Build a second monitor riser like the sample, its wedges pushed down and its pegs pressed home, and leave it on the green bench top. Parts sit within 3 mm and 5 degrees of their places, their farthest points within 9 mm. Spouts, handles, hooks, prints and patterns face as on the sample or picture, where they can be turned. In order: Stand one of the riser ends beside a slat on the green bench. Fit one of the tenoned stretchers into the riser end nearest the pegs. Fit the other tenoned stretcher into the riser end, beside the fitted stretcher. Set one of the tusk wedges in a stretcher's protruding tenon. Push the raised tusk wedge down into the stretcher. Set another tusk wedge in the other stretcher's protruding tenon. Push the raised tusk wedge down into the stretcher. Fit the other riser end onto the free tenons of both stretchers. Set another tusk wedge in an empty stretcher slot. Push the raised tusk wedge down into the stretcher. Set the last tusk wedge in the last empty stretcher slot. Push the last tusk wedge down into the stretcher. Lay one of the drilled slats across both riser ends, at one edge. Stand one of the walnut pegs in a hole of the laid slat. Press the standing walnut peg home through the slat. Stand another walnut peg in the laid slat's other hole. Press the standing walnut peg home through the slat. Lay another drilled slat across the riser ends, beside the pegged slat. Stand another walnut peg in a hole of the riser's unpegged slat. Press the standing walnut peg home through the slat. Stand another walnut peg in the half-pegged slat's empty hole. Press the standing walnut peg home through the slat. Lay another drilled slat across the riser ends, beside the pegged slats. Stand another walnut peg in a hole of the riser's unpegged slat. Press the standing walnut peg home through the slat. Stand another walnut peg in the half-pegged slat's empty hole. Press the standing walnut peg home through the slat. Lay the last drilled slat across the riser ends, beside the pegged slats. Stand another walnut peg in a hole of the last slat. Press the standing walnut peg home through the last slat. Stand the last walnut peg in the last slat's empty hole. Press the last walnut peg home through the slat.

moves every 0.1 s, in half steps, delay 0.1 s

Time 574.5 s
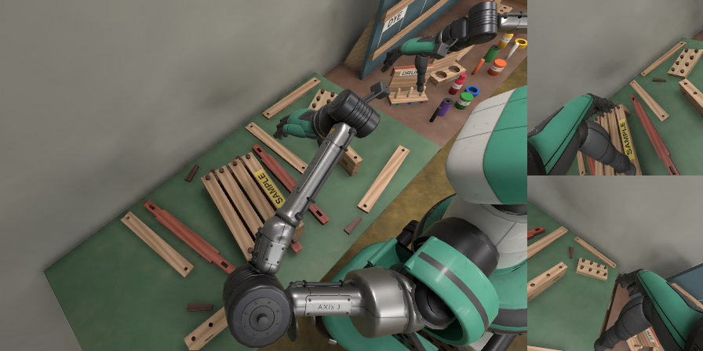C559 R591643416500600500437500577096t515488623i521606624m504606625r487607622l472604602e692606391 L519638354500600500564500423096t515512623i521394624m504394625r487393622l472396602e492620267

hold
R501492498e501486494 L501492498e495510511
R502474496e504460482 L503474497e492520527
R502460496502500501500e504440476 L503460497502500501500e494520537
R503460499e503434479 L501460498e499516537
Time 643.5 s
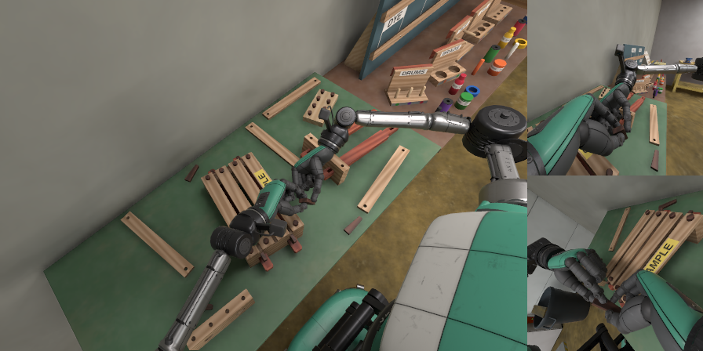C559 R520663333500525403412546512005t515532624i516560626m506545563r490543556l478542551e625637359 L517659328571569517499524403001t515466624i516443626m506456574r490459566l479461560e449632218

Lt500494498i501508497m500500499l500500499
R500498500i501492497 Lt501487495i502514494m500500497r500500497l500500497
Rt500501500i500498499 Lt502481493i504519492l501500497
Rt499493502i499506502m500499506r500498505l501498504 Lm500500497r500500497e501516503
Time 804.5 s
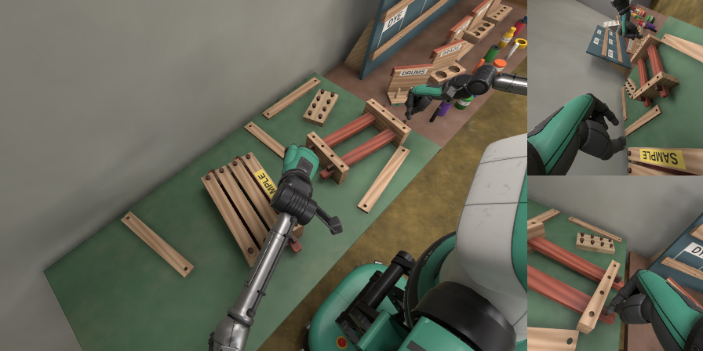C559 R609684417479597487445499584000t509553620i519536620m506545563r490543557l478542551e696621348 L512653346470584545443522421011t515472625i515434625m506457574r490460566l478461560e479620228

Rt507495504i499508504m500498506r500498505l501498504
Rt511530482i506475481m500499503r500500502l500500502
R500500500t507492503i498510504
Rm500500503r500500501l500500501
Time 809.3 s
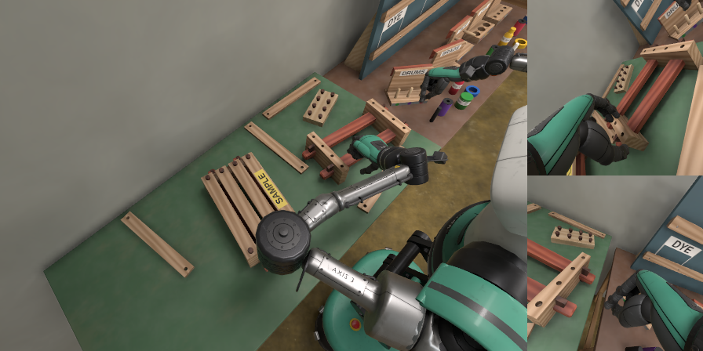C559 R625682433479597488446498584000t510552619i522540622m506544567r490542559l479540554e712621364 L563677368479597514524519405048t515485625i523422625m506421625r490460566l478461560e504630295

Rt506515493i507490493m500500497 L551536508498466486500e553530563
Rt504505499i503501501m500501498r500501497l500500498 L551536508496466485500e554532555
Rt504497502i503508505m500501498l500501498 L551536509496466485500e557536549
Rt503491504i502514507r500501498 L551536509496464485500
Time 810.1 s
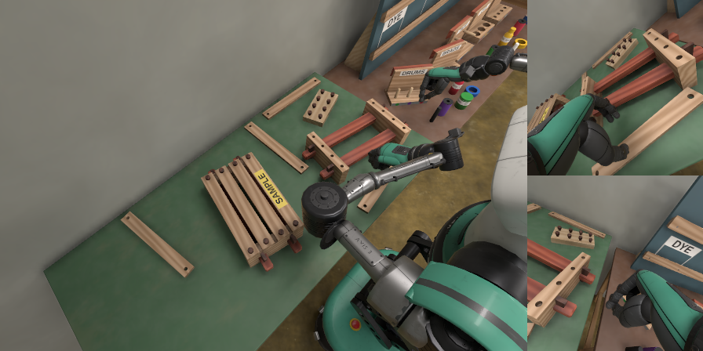C559 R625682433479597488446498584000t510547621i522547624m506546563r490543555l478542550e712621364 L586693371497600501571503430047t515484624i523422625m507422625r490460566l478461560e527646316

Rt501500500i500499499m500499503r500499503l501499503 L511508500500492496500
Rt503515493i501483491m500500503r500499502 L500500500
Rt505529484i506471482m500500501 L498500499500500500500
Rt506528484i509473482m500500497r500501497l500501498
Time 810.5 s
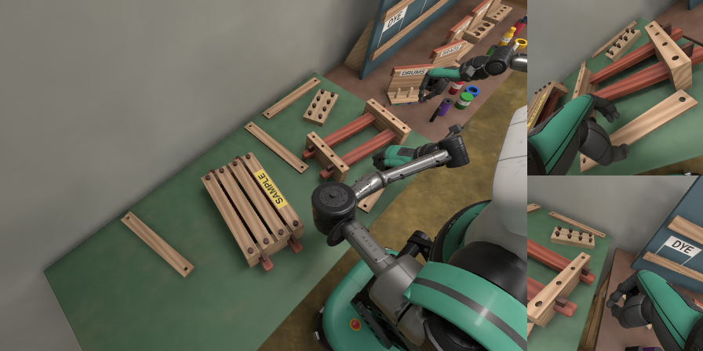C559 R625682433479597488446498584000t509546621i520547623m506544567r490542560l479540554e712621364 L590696372501600500578499437047t515484624i523422625m507422625r490460566l478461560e532649318

Rt505514493i507490494m500500497r500501497 L500512500
Rt504501500i503508505m500500497 L498530499
Rt503493504i503515509m500500497r500501498l500501498 L498540499
Rt502487506i502518509r500501498 L498540499t500499500i501501500m500501500e504532491
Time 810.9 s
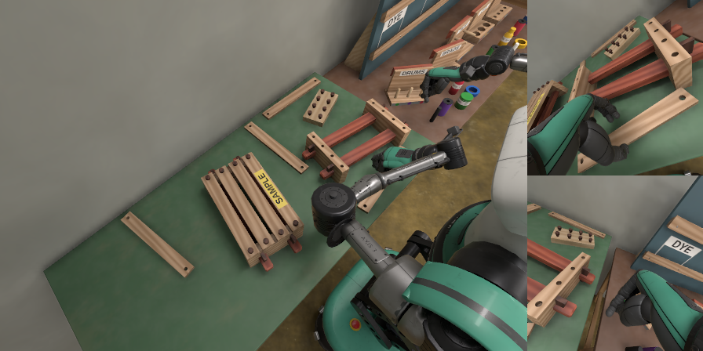C559 R625682433479597488446498584000t508556616i520533616m506546566r490542557l478541552e712621364 L590699372501600499578499437047t515484624i523422625m507422625r490460566l478461560e532651318

Rr500501499 L500532500t500495500i501505500m500505500e505538489
Rt501501499i501499499m500498502r500499502l501499502 L500518500i500505500e504528491
Rt501493500i500502500m500498511r500497510l501497509 L500506500t500496500i500505500m500505500e502514495
Rt502508493i499485491m500498508r500498507l501498506 Lt500496500i500505500m500505500
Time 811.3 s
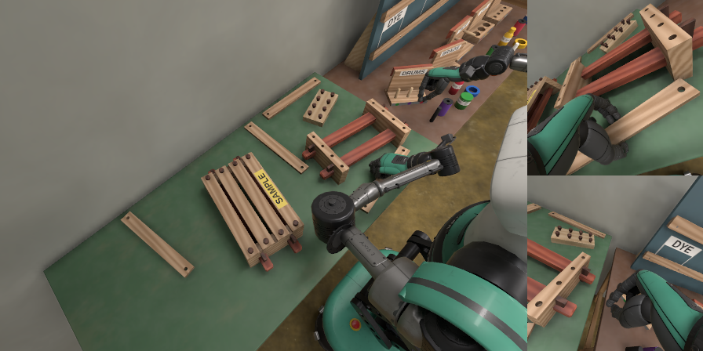C559 R625682433479597488446499584000t510545622i522549625m506546563r490543556l478542551e712621364 L589706372501600499578499437042t515482624i524425625m507425625r490460566l478461560e533657316

Rt504519486i503479485m500500502r500500502l500500502 Lt500496500i500505500m500505500
Rt505524484i508475481m500500497r500500497l500500498 Lt500496500i500506500m500501500
Rt506513493i508490493r500500497l501500498 Lt500496499i499502499m500502499
Rt503498502i503508506m500500497r500500497l501501498 Lt500490498i499504499m499504498r500500497l501500498
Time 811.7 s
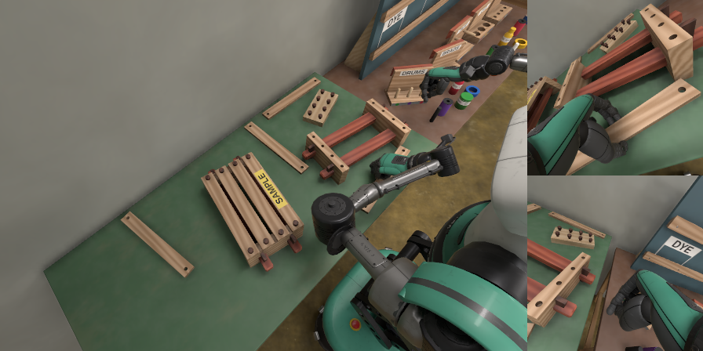C559 R625682433479597488446498584000t509555613i521531612m506544569r490541562l479540556e712621364 L589706372501600500578499437035t515479625i524429626m507429626r490460566l478461560e533657315

Rt502490507i502517511m500500497l501501498 Lt501484496i499507498m499507497
Rt501483508i503521511r500501497l500500498 Lr500500497l501500497
Rt500482508i503517508m500500497l500500498 Lt501485497i499509498m500508498r500500497l501500497
Ri499510504
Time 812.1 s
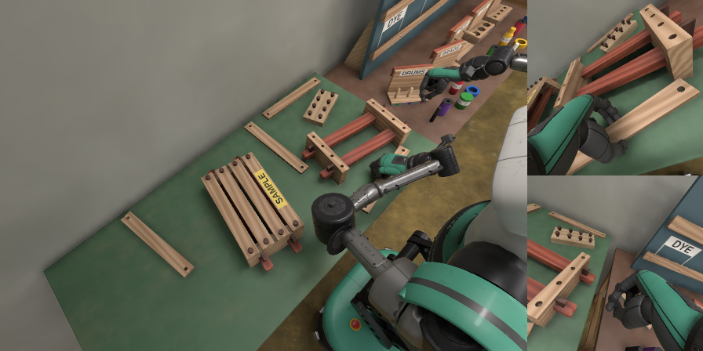C559 R625682433479597488446498584000t510547618i523544620m506544566r490541559l479541553e712621364 L589706372501600500578499437033t515477624i524429625m506429625r490460563l479461557e533658315

Rt501496502i498503501m501500500r499501500l500501500 Lr500500497l501500498
Rt502500500i498499500m500500502r499500502l500500501 Lr500500497l500500498
Rt503508498i499492498m500500503r500500503l500500502
Rt505523491i502478490 Lr500499497l500500498
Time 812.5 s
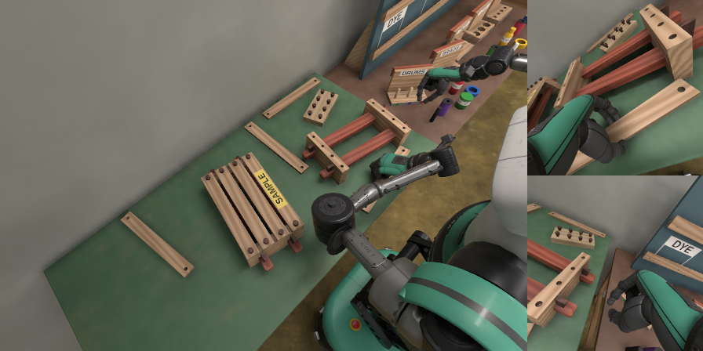C559 R625682433479597488446498584000t511537623i522553624m507544566r490542558l479541553e712621364 L589706372501600500578499437033t515478624i524430625m506430625r490460560l479461555e533658315

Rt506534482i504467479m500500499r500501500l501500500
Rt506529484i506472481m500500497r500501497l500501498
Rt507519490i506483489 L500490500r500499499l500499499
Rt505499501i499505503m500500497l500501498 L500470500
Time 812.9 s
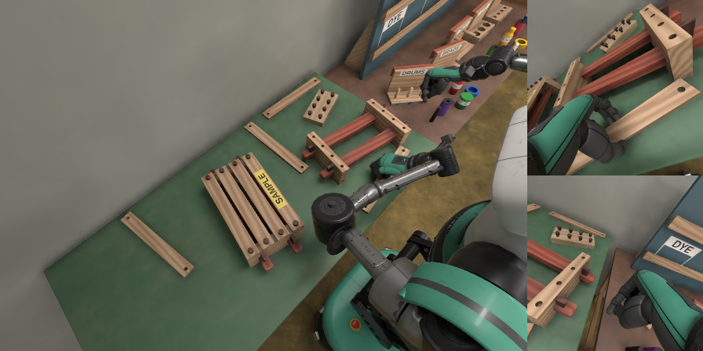C559 R625682433479597488446498584000t509554616i521531614m506545566r490542559l479541553e712621364 L589706372501600500578499437033t515478624i524430625m506430625r490459558l479461553e533658315

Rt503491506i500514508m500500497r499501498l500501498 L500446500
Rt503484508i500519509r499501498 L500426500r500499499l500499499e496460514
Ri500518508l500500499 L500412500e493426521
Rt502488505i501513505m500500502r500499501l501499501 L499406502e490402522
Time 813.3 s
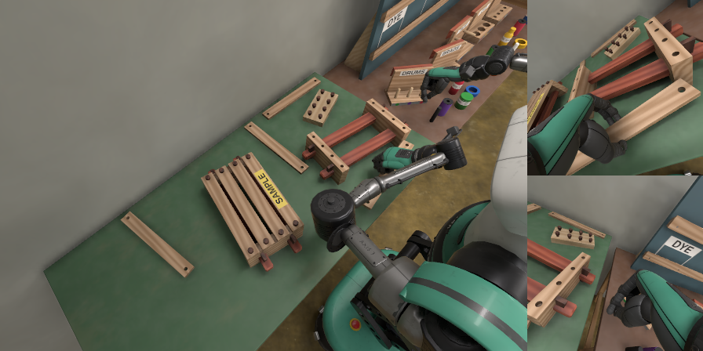C559 R625682433479597488446498584000t510550619i520539618m506545563r490543556l478542551e712621364 L589696372501600500578499437033t515478624i524430625m506430625r490459557l478459552e532653317

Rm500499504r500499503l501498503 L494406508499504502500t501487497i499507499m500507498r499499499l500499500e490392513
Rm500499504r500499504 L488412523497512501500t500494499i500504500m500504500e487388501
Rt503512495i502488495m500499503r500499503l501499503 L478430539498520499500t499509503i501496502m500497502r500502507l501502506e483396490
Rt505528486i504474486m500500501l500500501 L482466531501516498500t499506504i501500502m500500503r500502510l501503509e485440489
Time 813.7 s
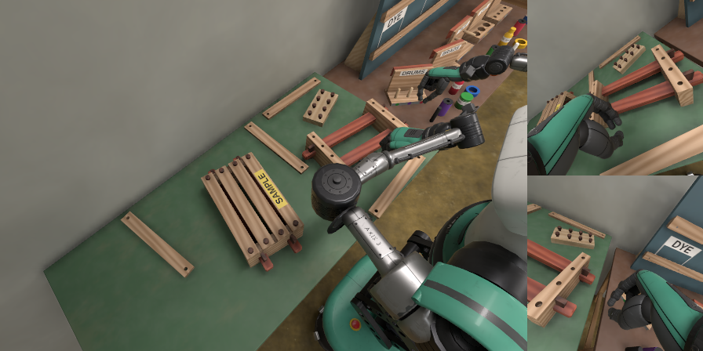C559 R625681434479597488446498584000t512538624i521552623m506544566r490542558l478541553e712621364 L588676374500600499575499434007t516462621i523439624m506439623r490457556l478458551e530630320

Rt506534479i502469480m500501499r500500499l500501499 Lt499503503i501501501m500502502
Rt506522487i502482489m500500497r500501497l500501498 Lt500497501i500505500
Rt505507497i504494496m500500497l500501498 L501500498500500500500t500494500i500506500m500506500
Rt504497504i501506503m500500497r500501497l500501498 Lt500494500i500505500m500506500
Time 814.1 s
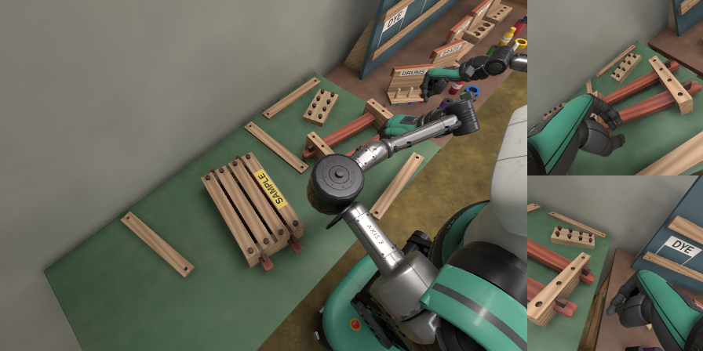C559 R625682434479597488446499584000t509556615i521532614m506545565r490542558l478541553e712621364 L586672378501600499570499429011t515466625i524440625m506440626r490459566l478461560e528623318

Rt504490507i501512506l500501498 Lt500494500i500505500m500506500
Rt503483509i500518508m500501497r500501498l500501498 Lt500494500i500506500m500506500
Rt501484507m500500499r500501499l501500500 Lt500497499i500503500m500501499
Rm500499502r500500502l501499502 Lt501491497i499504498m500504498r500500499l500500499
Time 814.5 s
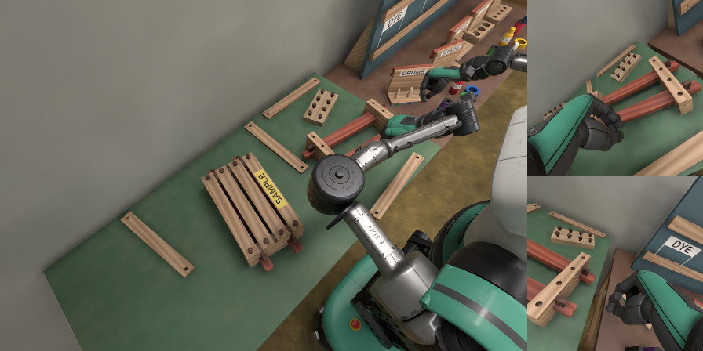C559 R625682433479597488446498584000t511549621i521542619m506545563r490543556l478542550e712621364 L586672378501600499570499428000t515460625i524446626m506447626r490459566l478461560e528623318

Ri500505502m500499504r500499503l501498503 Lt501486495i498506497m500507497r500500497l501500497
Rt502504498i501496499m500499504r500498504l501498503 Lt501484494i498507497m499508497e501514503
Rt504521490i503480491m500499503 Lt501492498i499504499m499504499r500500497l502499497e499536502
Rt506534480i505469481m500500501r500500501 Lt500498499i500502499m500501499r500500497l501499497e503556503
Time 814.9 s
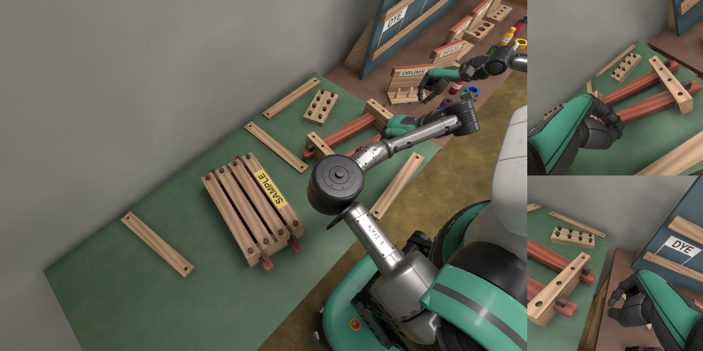C559 R625682433479597488446498584000t512539625i521551623m506544566r490542558l479541553e712621364 L586672378501600499570499429000t515455624i523448625m507449625r490459563l479461558e528624318

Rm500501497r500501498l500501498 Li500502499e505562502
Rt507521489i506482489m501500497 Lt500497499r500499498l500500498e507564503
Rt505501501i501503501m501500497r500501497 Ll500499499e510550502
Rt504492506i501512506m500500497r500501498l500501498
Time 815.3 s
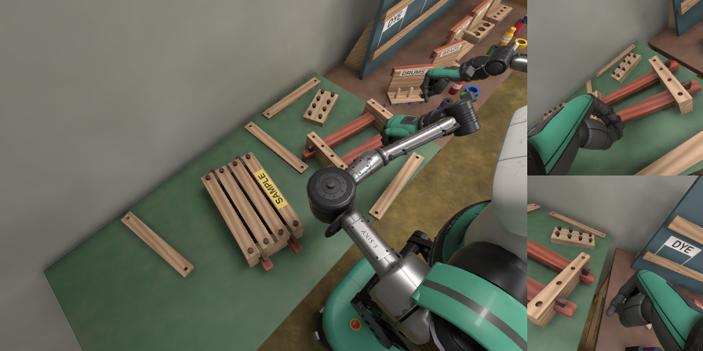C559 R625682433479597488446498584000t509555616i521531613m506545565r490542558l478541552e712621364 L586672378501600499570499429000t515457624i524448625m507448625r490459560l479460555e529636319

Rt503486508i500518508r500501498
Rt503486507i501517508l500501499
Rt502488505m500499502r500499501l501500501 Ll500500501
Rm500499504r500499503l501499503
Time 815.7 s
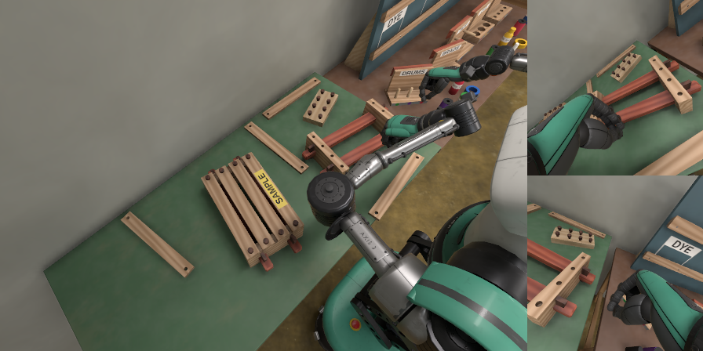C559 R625682433479597488446498584000t509546623i520544620m506545562r490543556l478542550e712621364 L586672378501600499570499429000t515457624i524448625m507448625r490458560l479459554e530639319

Rt502501499i500498500m500499504r500499504 L504506495t500498499i499500500m500501500r500500501
Rt504519491i502482492m500500503l500499503 L512522488501498503500t500508501i501492501m500492501r500500502l500500501e502496501
Rt506532481i504470482m500500501r500500501l500500501 L521540477t500521501i502481502m500481501r500500503l500500502e503484503
Rt506532481i507471481m500500498r499501498l500501498 L530558467503496503500t500526501i500478500m500479500r500499503e508492506
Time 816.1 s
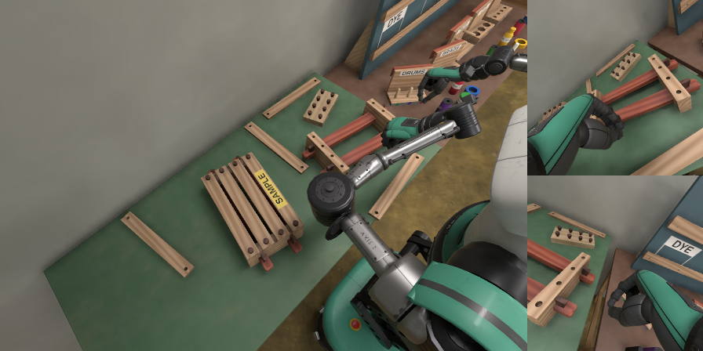C559 R625682433479597488446498584000t511541624i519548622m506544566r490542559l479541553e712621364 L587674377500600500570499429000t515457624i524446625m507447625r490458561l478460555e530639319

Rt507522488i506481488m500500497 L534570463503494503500t500521499i499482499m500481499r500500502l500500502
Rt505502500i501502501m500500497r500501497 L538572460503494503500r500500502
Rt504492506i501512506m500500497r500501498l500501498 L534566463504494502500l500500501
Rt503486508i500517508r500501498 L522544475504496502500r500501501
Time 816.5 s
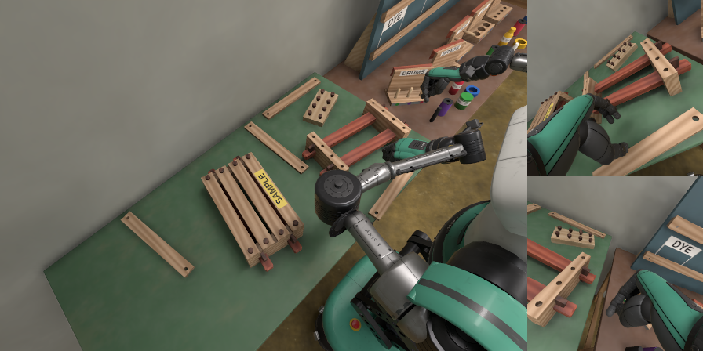C559 R625682433479597488446498584000t509554616i521532614m506545565r490543557l478542552e712621364 L594688369498600502573503432045t515483624i524423625m507423625r490458564l478460558e533642321

Rt503485507i500518507m500501498 L509518489r500501501
Rm500500501r500499501l501499501 Ll501501501
Rt502491503m500499503r500498503l501498503 Lr500501501
Rt502500500i501499500m500498504r500498504l501498503
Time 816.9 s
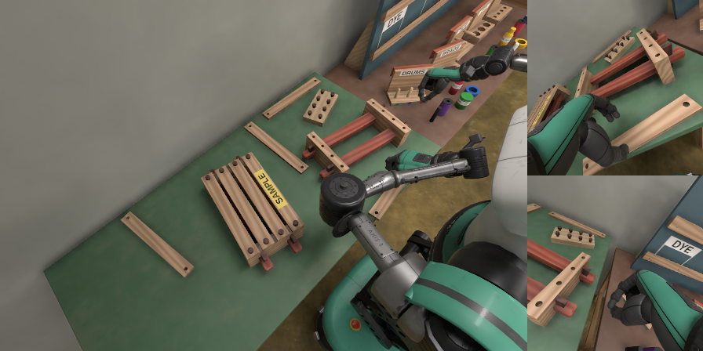C559 R625682433479597488446498584000t510541624i520549621m506546562r490544556l478542550e712621364 L597694366497600504574505433048t515485624i524422625m507422625r490459565l478460558e536645321

Rt503519492i503482492m500499504l500499503 Ll500501501
Rt506533482i505470483m500500501r500500501l500500501
Rt506532481i507472482m500501498r500501498l500501499
Rt507522488i507481489m500500497l500501498
